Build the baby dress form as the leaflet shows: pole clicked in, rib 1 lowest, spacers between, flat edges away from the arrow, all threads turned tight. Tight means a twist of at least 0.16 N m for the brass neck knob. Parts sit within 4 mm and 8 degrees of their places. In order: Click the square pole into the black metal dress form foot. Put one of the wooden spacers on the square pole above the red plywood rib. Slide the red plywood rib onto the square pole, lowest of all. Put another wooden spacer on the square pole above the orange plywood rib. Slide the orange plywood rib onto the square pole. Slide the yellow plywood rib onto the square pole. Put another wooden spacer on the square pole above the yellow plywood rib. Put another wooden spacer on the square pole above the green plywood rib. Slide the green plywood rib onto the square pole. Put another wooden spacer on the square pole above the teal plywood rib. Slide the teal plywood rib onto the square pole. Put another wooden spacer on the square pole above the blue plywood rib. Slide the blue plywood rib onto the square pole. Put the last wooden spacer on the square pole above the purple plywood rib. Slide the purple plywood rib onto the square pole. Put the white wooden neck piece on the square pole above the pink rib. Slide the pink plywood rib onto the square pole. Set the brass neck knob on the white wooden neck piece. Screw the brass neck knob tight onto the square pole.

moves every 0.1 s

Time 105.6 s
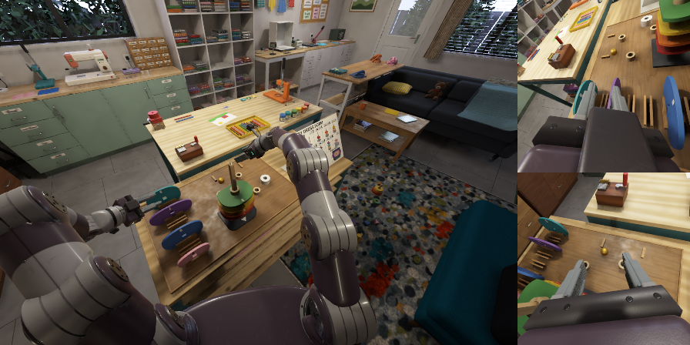C544 R479629415429564529538500593066e533572333 L398641357539543581563552442030e408561284

B481532434
B482530438
B485524450
B489516466
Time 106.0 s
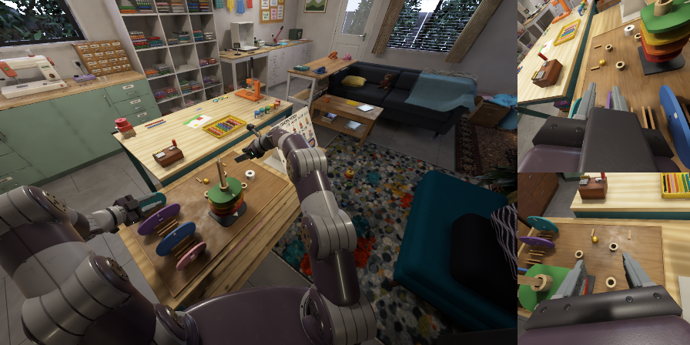C543 R479629415429564529538500593066e534573334 L399641357539543581563552442030e409562285

L502499500 B495507485
hold
hold
hold
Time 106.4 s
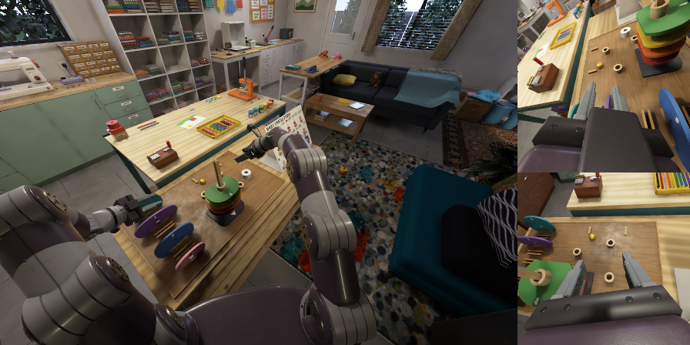C544 R479629415429564529538500593066e534573333 L398642357539543581563552442030e409562285

hold
R500498498
hold
hold
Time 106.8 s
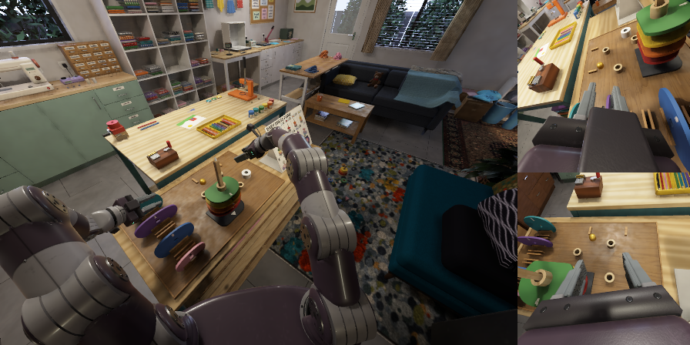C543 R479629415429564529538500593066e534573333 L398641357539543581563552442030e409562285

R501509500 L492501500498500498500
R501520500 L481504501495499495500
R501533500 L467507502491498492500
R502542501 L458510503488498489500
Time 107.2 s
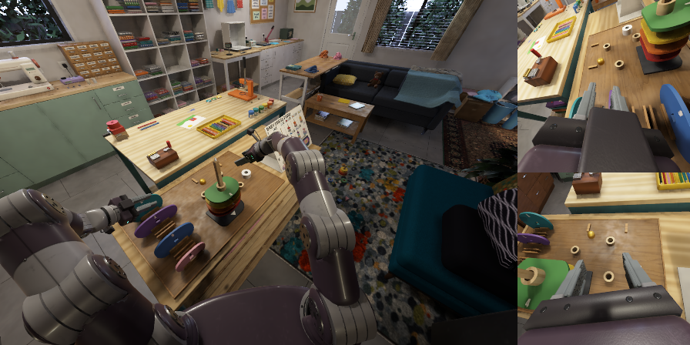C543 R479636416429564529538500593066e533576335 L391643358542546579567543439030e404565286

R502548500 L452511503486497488500
R501548499 L451512503485496488500
R501547497 L451513502485495489500
R501547496 L454515501485494490500
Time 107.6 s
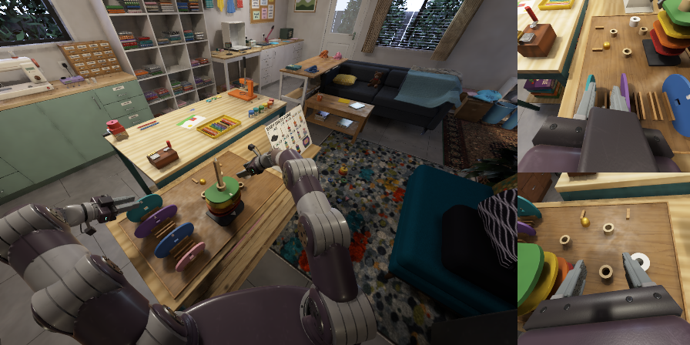C543 R479657416429564529537500593066e533587339 L370649358548553570575517436030e393581288

R499538495 L463515501487494492500
R499526495 L476513501490494494500
R500513496 L488507500494496497500
R501503498500499500500
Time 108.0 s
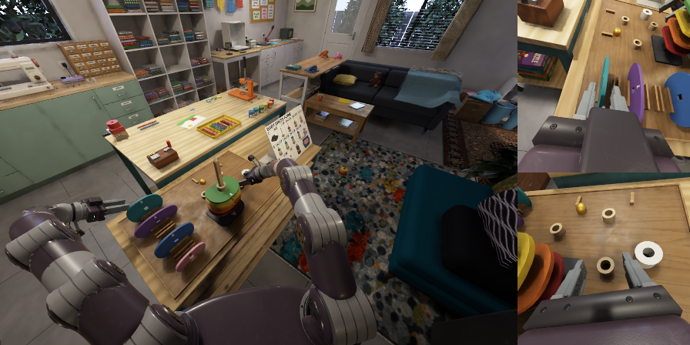C543 R479670414429564529538500593066e532594341 L359655358549559564580500440030e387596289

hold
L502499500
hold
hold
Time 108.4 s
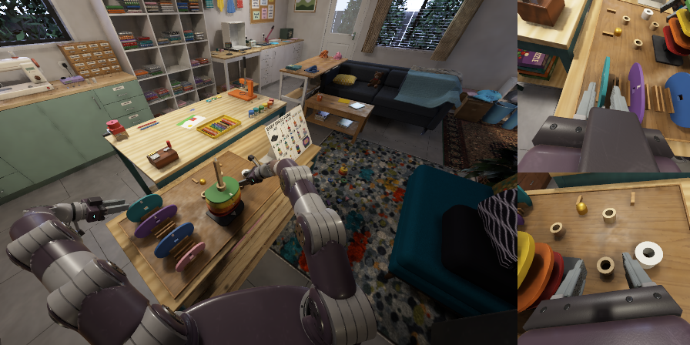C543 R478669414429564528537500593066e532595341 L359655358548559565580500440030e387596289

hold
R497507500 L504504500
R492516502 L506510502
R490523503500501500500 L509519505
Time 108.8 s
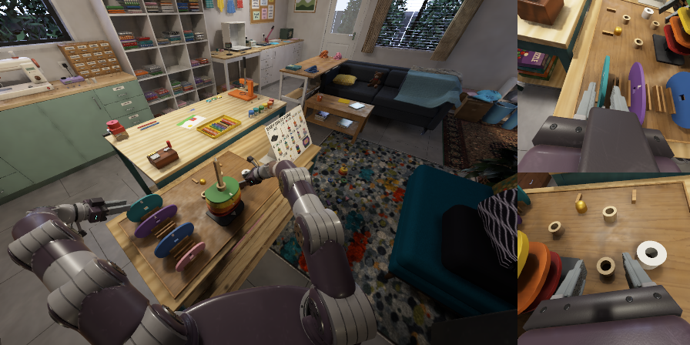C543 R477673415429564528537500593066e531598342 L359657359548559565580500440030e387597290

R491525503501501500500 L511524507
R494521501 L511524507501500500500
R497514500 L508519506
R500506500 L506513504
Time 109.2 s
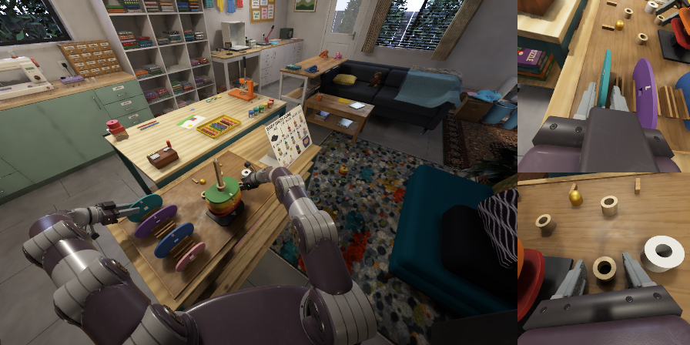C544 R473681416429564529537500593066e529607342 L363667362548558565580500440030e387602292

R501502499500500500460 L504508502
R501498499500500500460 L503503500
R501498499500500500460
R501499499500500500490 L501499499
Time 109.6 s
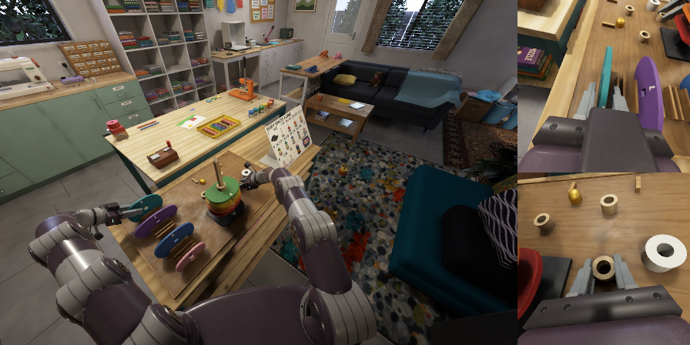C543 R473682416429564529537500593036e529607343 L364669363548558565580500440030e388603293

R501499499500500501490 L501499499500500500470
R501499499500500501490
hold
hold
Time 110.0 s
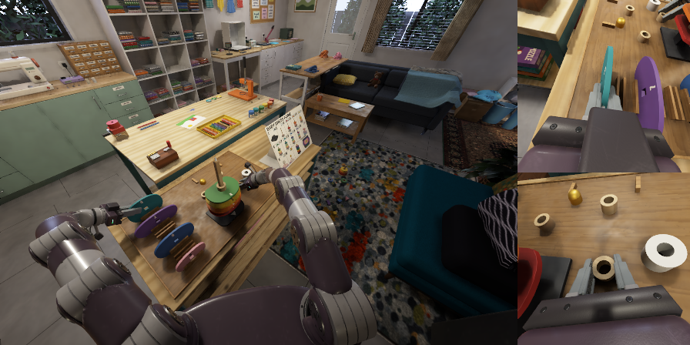C543 R473682416429564528537500593036e529608343 L364669363548558565580500440013e388604292

R501497499
R501488499
R501477499 L501497499
R502462497500500499500 L501488499
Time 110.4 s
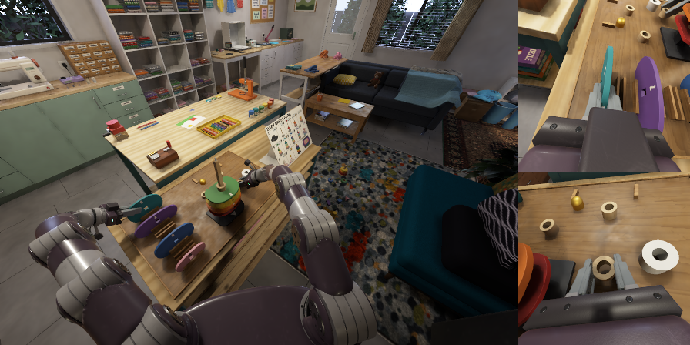C544 R474676416429564529537500593036e529604342 L364669363548558565580500440013e388603292

R503452495499499499500 L501477499
R507448490498498498500 L502462499
R511450485496498496500 L502452499
R513451481495498495500 L505450499503502502500
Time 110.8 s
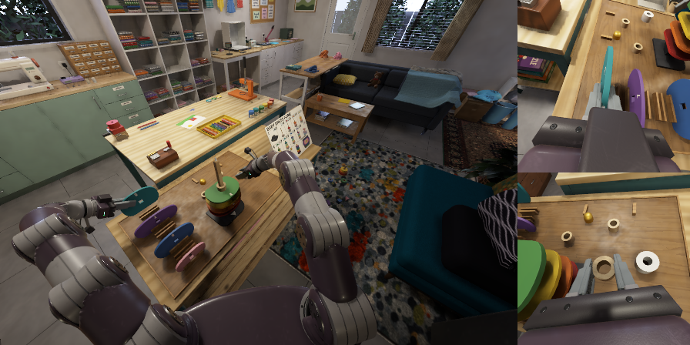C543 R477655412431568526536501593036e531586338 L364653363548558565580501440013e389594291

R514453478495498495500 L508455500507503505500
R514455476496498495500 L514463502512504508500
R513456474496498496500 L520470503516506511500
R512458471496498496500 L523473503518506513500
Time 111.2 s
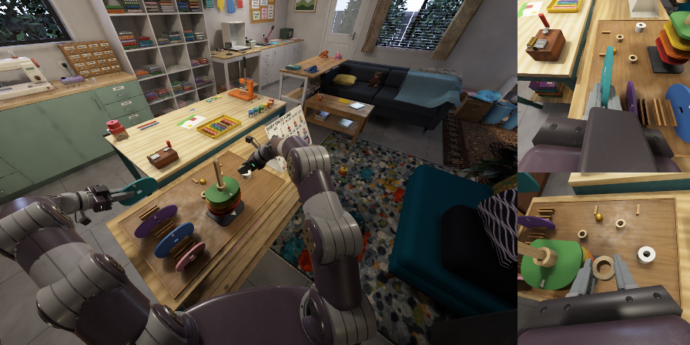C543 R482637402435573521535504594036e534569330 L370639365545552573574523437013e395579289

R512458469496498495500 L524474502517506513500
R511459467497499495500 L520478501514505511500
R510461466497499495500 L515484501510503508500
R510461465497499496500 L508491500506502504500
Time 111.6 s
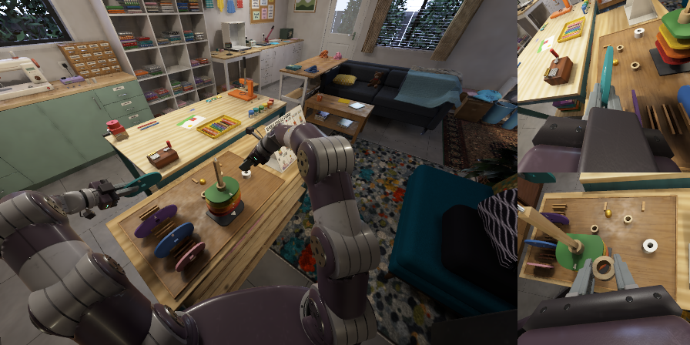C543 R486621389439578518534505594036e536554317 L377631366542545579566545440013e401569287

R510462465498500496500
R511462464498500496500
R511462464498500495500
R511462463499500495500
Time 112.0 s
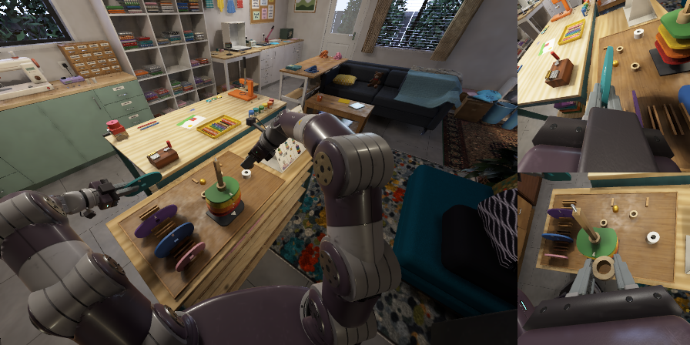C543 R491605375444581517536504593036e539543301 L377631366542544579566545439013e401569287

R511462463499500495500
R511462462500500494500
R511464464500501493500
R510471471500501494500
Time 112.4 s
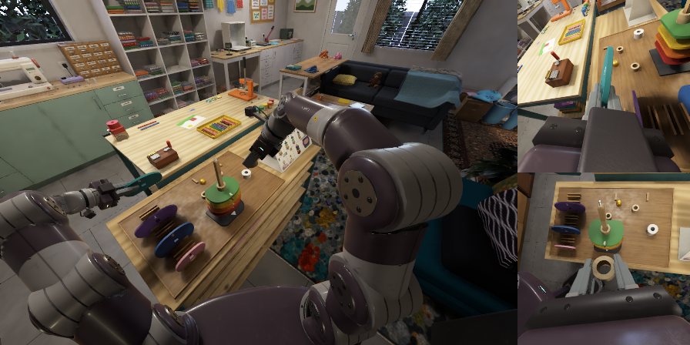C543 R495591360451585519537500593036e543537285 L377631366542544579566545440013e401569287

R508479479499501496500
R505489489 L502499500
R502496496500500499500
hold
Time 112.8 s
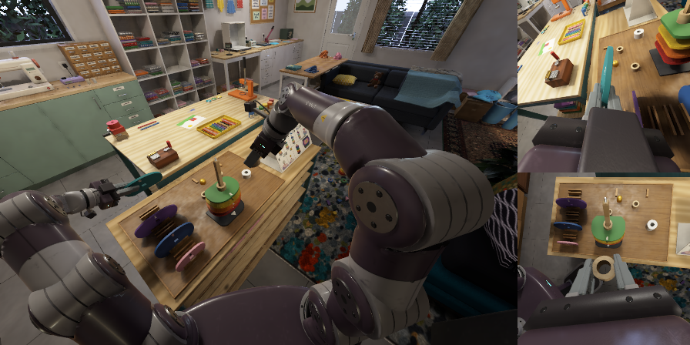C543 R496587356454587519538500593036e544536280 L377631366542545579566545440013e401569287

hold
hold
hold
R502499499
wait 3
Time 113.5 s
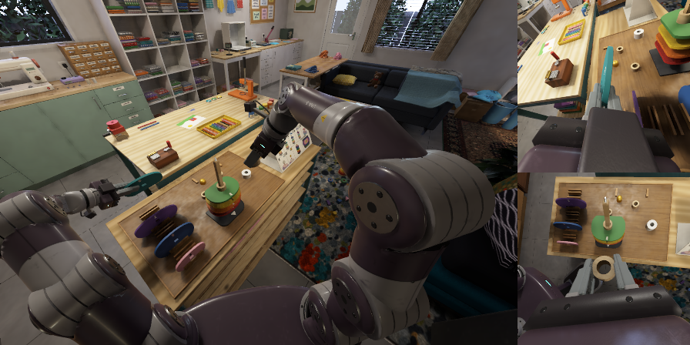C543 R497587356454587519538500593036e544536280 L377631366542545579566545440013e401569287

B502498505
B507490518
B515481536
B522473551
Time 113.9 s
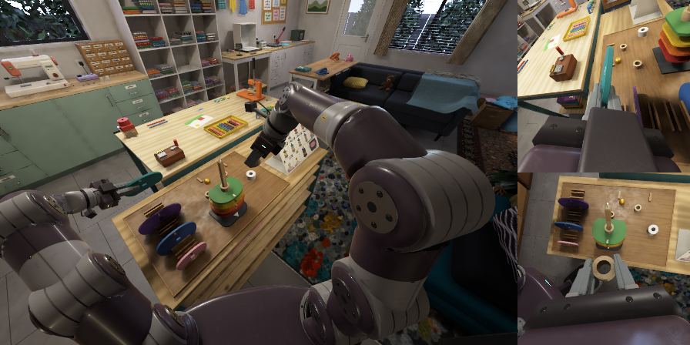C543 R497587357454587519538499593036e544536279 L378631367542544579566545440013e401569289

B526468561
B527467562
B524471556
B519477544
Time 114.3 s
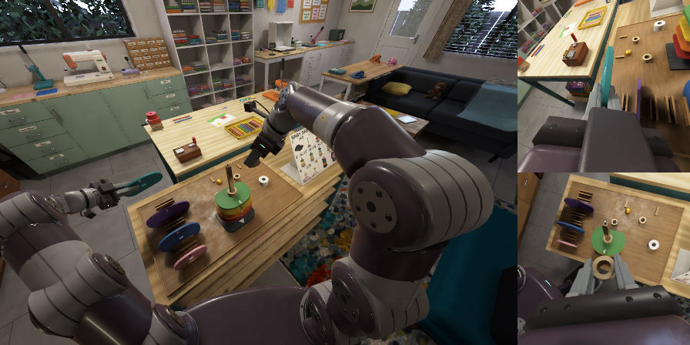C544 R496587356454587519538500593036e543536277 L377631366542545579566545439013e400569287

B510487526
B505492514
R499498496 B505488519
B509478535
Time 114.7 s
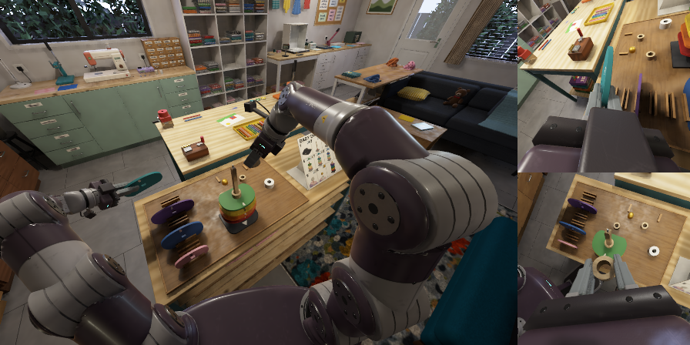C543 R497586356454587520538499593036e545535279 L378631366542544579566545440013e402569289

B514468551
B517462560
B518461561
B516465556
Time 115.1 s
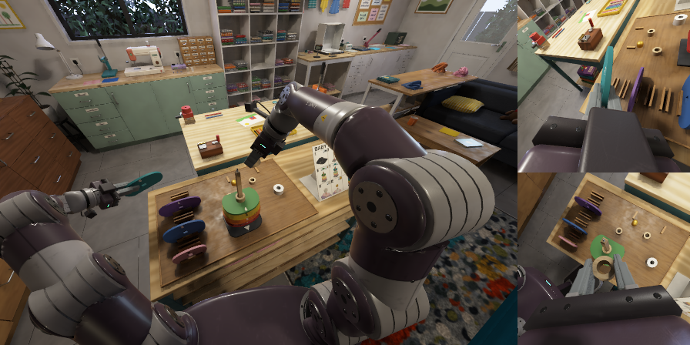C543 R496587356454586519538500593036e542536278 L377631366542545579565545440013e399569288

B512473542
B506485524
hold
hold
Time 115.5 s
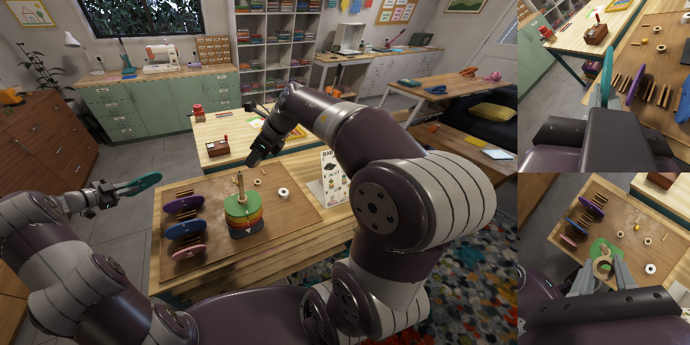C543 R496587356454586519538500593036e544535279 L377631366542545579566545440013e400569287

hold
hold
hold
hold
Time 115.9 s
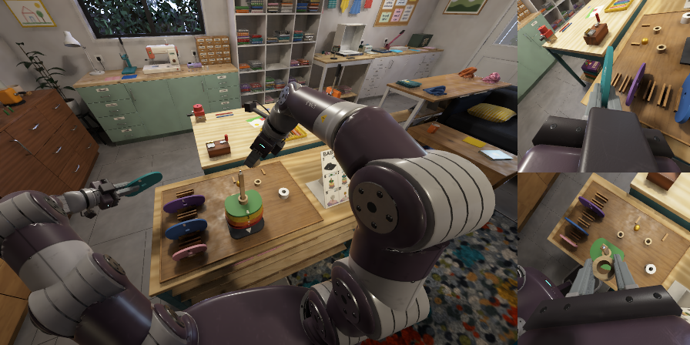C543 R497587356454587519538500593036e544536279 L377631366542545579566545440013e401569287

hold
hold
hold
hold
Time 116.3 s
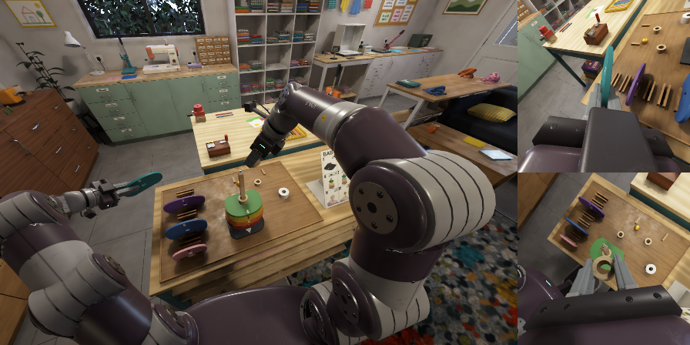C543 R497587356454587519538500593036e544536279 L377631366542545579566545440013e401569287

L510494497503502502500
L521488493507503504500
L534482489511505507500
L543478486514507510500
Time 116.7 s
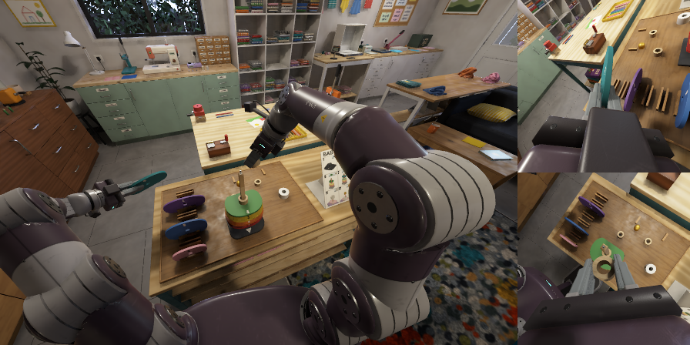C543 R497587356454587519538500593036e544536279 L387626363542539582559557443013e405563285

L547477485515508511500
L548476485516508511500
L548476485516507510500
L547477485516507510500
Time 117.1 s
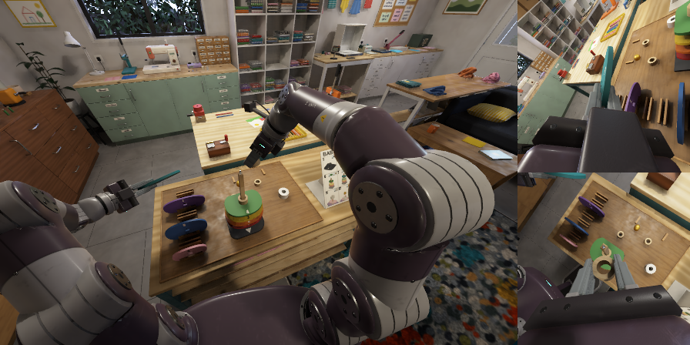C543 R496587356454587519538500593036e544536280 L406617358544527585543577453013e417553280

L548477485516507511500
L547477484516506511500
L548478484516506511500
L548478483516506511500
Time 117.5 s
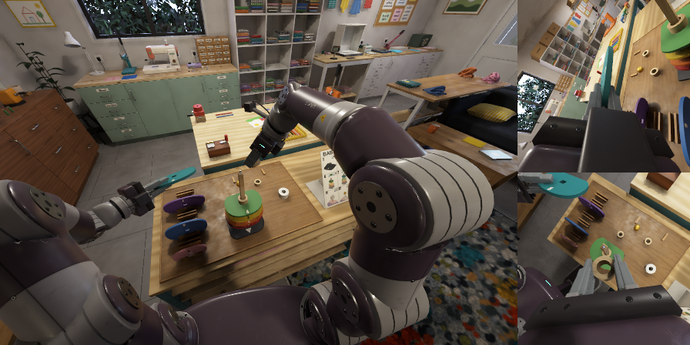C543 R496587356454587519538500593036e544536280 L426608353547516587525592469013e428546274

L548477482516506511500
L547477482516505511500
L547478481516504511500
Re500501500 L545479481515504511500e524489482
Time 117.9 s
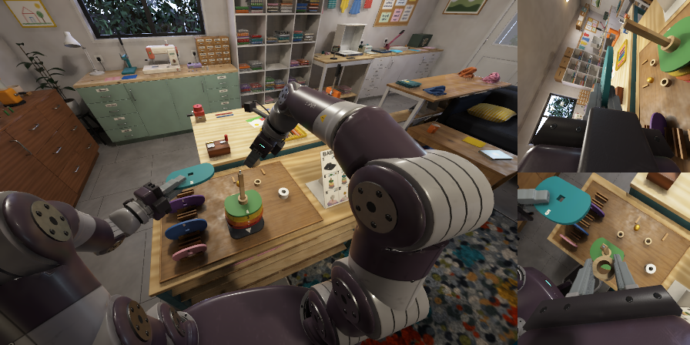C543 R496587356454587519538500593036e544536280 L445600346550505587508599489013e441542266

L537482484513503509500
L526488488509502506500
L514493492505502503500
L505497496502501501500
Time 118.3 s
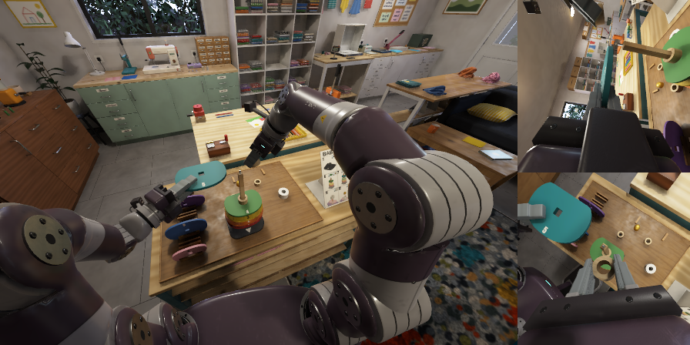C543 R496587356454587519538500593036e544536280 L454595342552500586500600500013e447539261

hold
hold
hold
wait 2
L509499503
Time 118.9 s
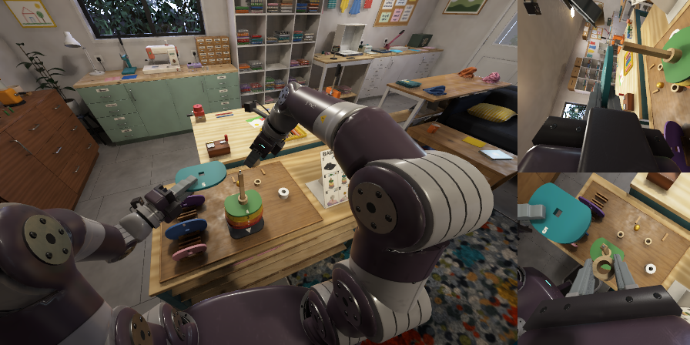C543 R496587356454587519538500593036e544536280 L454595342552500586500600500013e447539261

L520499507
L532500512
L542500515
L547500517
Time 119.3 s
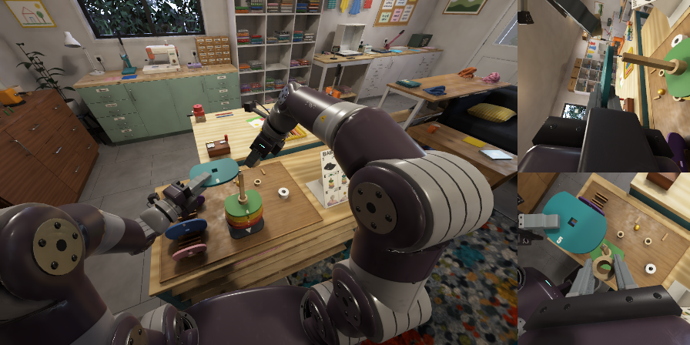C543 R496587356454587519538500593036e544536280 L466596348551500586500600500013e450539262

L546500516
L537501512
L526500508
L514499504
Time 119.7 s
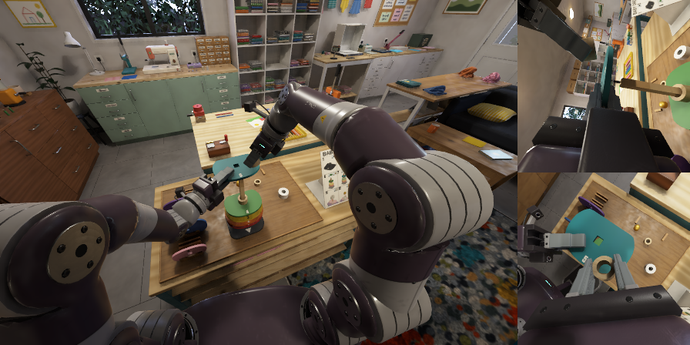C543 R496587356454587519538500593036e544536280 L481596354551500586500600500013e453540265

hold
hold
hold
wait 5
L499500499
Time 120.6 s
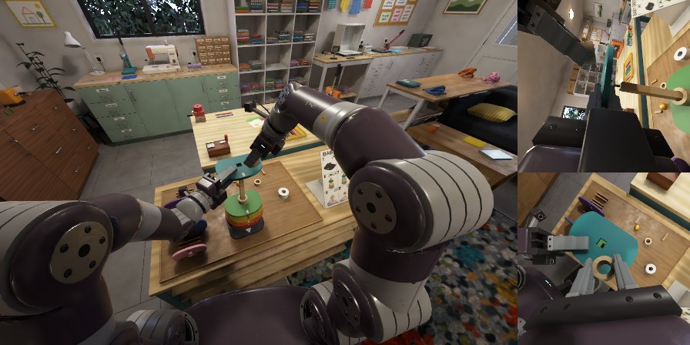C543 R496587356454587519538500593036e544536280 L482596354552500586500600500013e454540265

hold
hold
hold
L500503499
R499500499 L500508499
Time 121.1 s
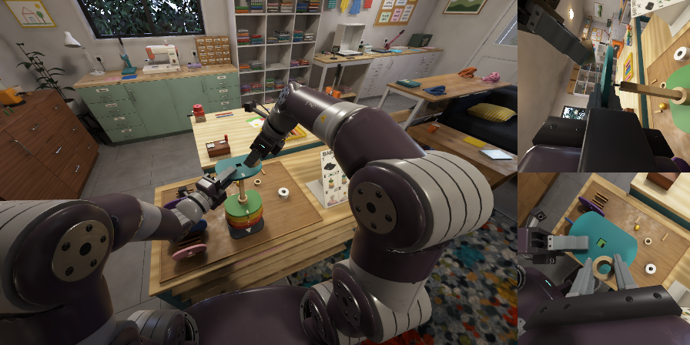C543 R496587356454587519538500593036e544536280 L482597354552500586500600500013e454540266

R496502501501500503500 L501513500
R491504503503500507500 L501515500500499500500
R486507506505500512500 L500516499
R482509507507500515500 L500515499500500500500
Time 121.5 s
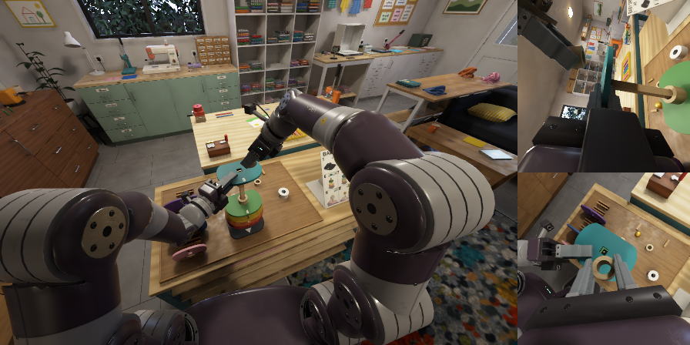C543 R493589358446581522538500593036e544536280 L482603354551500586500600500013e454543272

R480511508507500516500 L500516499
R481511508507500515500 L500519499
R487515506505501511500 L499516499
R494519502503501507500 L499512499
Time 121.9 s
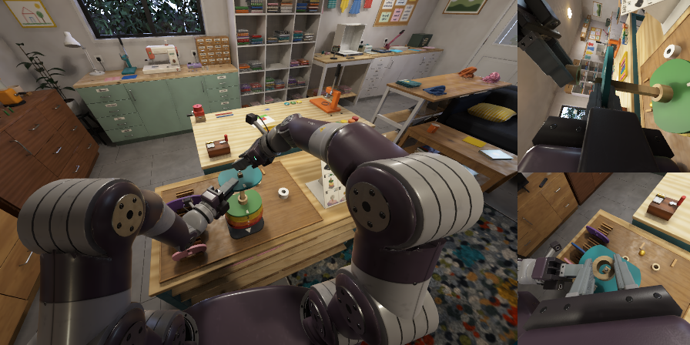C543 R485594361431567528538500593036e543537281 L482610354551500586500600500013e453547279

R498517500
R499513499 L499502498
hold
hold
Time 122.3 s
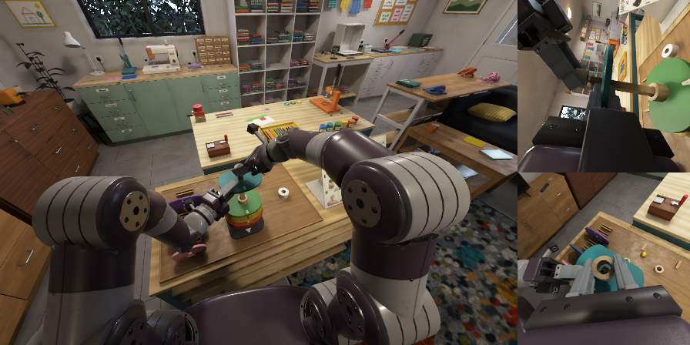C543 R484600361429564529538500592036e543538282 L482612354551500586500600500013e453548281

R500499499
hold
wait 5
R498499498
hold
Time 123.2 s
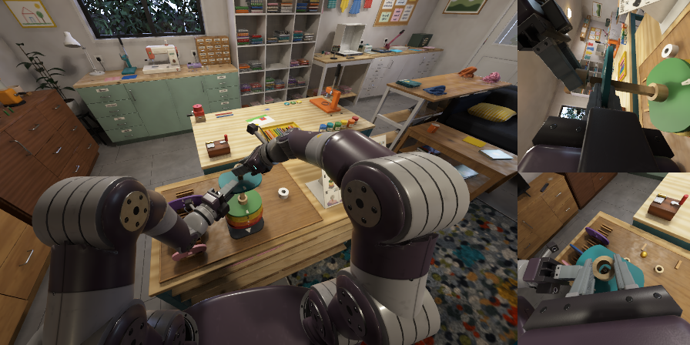C543 R484600361429565529538500592036e543538282 L482612354551500586500600500013e453548281

hold
hold
R499500499 L500509499
R499502498 L500522499
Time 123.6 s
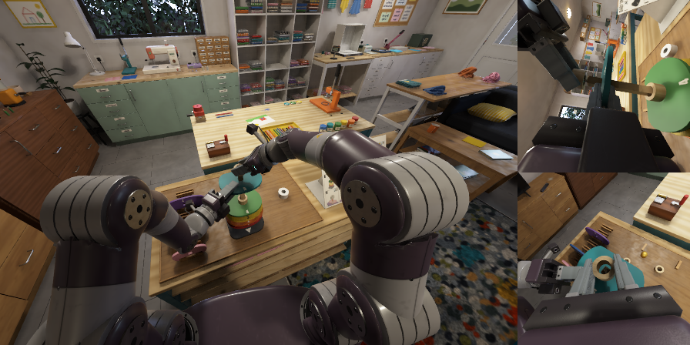C543 R484600361429564529538500592036e543538283 L482615354551500586500600500013e453549283

R499506499 L500537499
R499510499 L500546499
R499513499 L500545499e500540542
R500514498 L500537499
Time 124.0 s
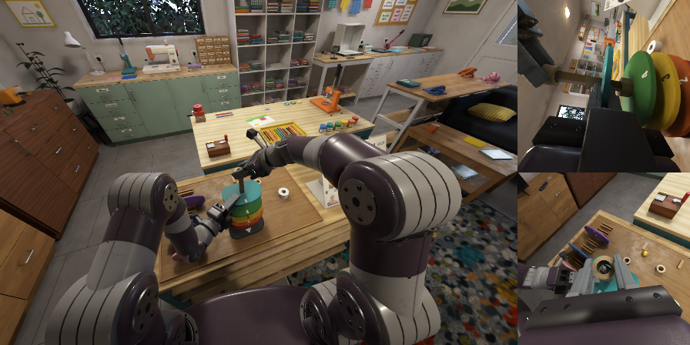C543 R484604361429564529538500592036e543539284 L483631354551500586500600500013e453563299

R500511498 L500524499
R500507498 L500512499
L500504499
hold
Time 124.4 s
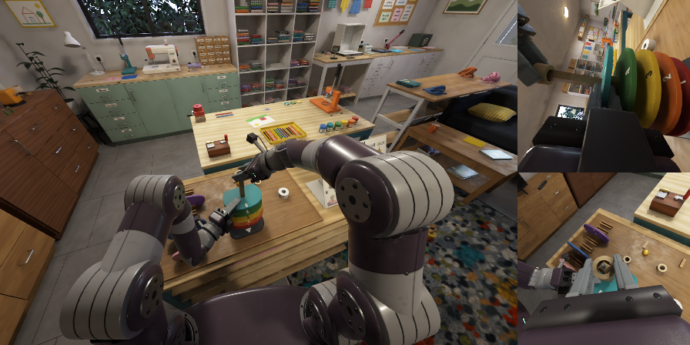C543 R484607361429564529538500592036e542540285 L483638354551500586500600500013e453569304

hold
L500499499
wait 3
R499510498 L500499499500500500510
R499522499 L499499498500500500507
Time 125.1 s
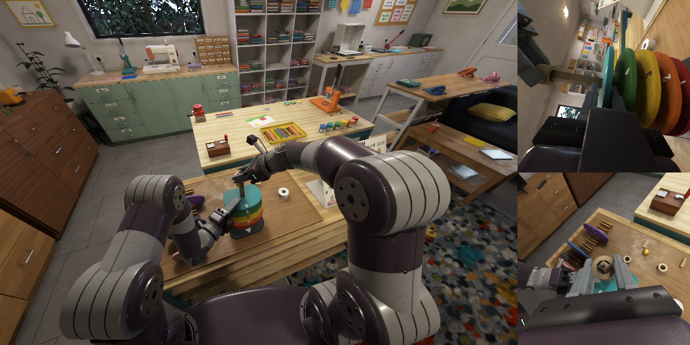C543 R484610361429564529538500592036e542540285 L483638354551500586500600500023e453569304

R499537499 L495499491
R499547498 L490499483
R500545498e494514523 L482498476499500498500
R500538498500500500500e494512521 L476498473497501496510
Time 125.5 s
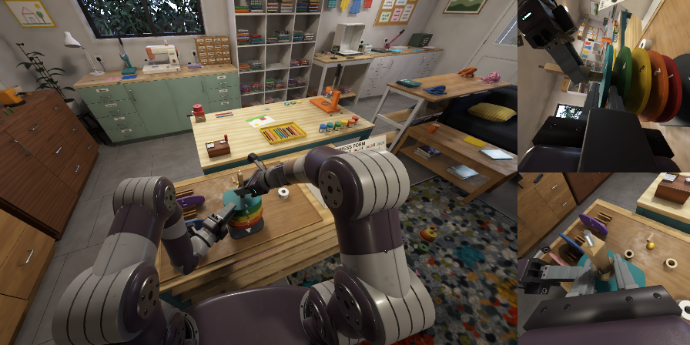C543 R484628361429564529538500593036e540545293 L477638347551501586501600498022e448569302

R499525498 L470496477491502491500
R499514498 L468496485486504487500
L465499492482504486500
R500501498500500500519 L463504495480505486500
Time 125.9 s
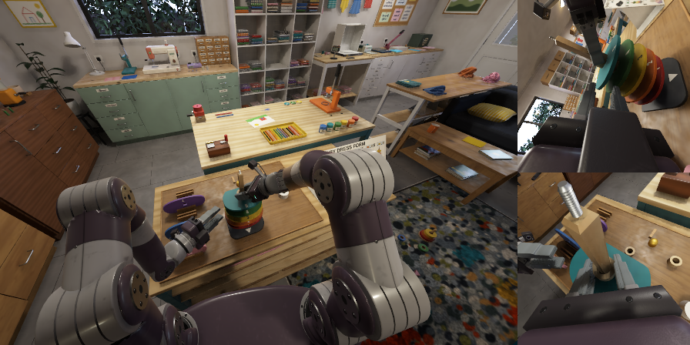C543 R484633361429564529538500593037e539548297 L464637341556509582519596477030e432565295

L462508497479505486500
R501498499 L461511499478505487500
R506493497 L461513500477504489500
R514487494 L462514500477504490500
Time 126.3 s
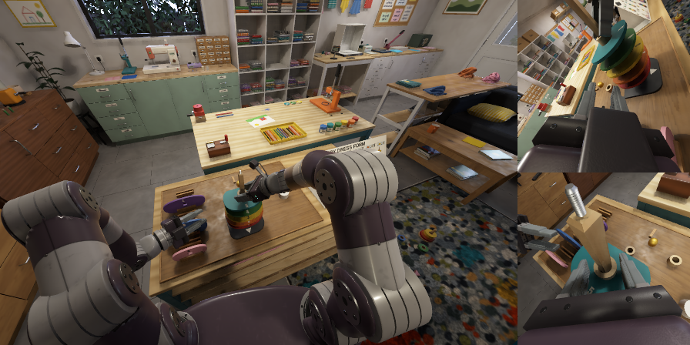C543 R485632360429564529538500593055e540547296 L448642340564521574533579448030e420563289

R524482494500498500500 L463513499477504490500
R531480498500496501511 L463513498476504490500
R531485512500492503500 L463513498476504492500
R528493528501489504500 L463514497476504492500
